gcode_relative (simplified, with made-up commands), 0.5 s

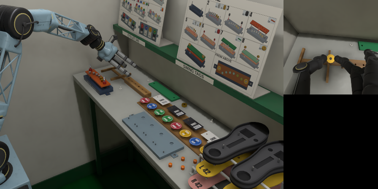R 857 299 90, 67 -4 -74, -3 -100 3, 22, tips 0 -24 176, 30 107 170, 0 21 178, -30 114 166. Base. Camera 69 -1015 783, 50 70 -51, 81 -58 -1

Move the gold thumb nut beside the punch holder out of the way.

G91 G1 X-52.8 Y-121.1 Z-31.3 A2.3 B11.6 C-10.7 S6.6
M100 (thumb) 0.0 2.8 -1.0
M100 (index) 0.0 -3.7 2.2
M100 (middle) 0.0 -2.2 -0.1
M100 (ring) 0.0 -11.8 8.0
